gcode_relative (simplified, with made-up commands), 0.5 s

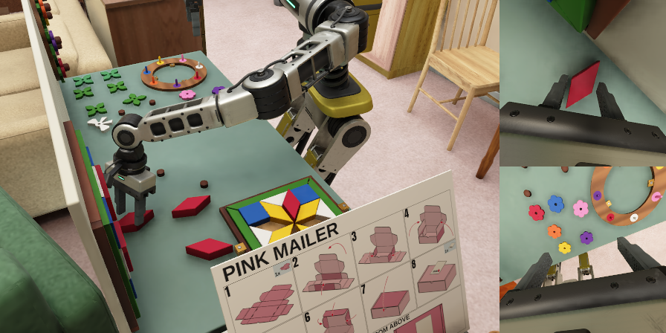R 360 -180 251, 0 0 -100, 0 -100 0, 110. L 614 374 43, 19 17 -97, 65 -76 0, 49. Base. Camera 516 1053 731, -20 -73 -65, -96 26 0

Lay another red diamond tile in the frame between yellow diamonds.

T2 G91 G1 X-0.2 Y0.3 Z-8.0 A0.0 B0.0 C0.0 S0.0
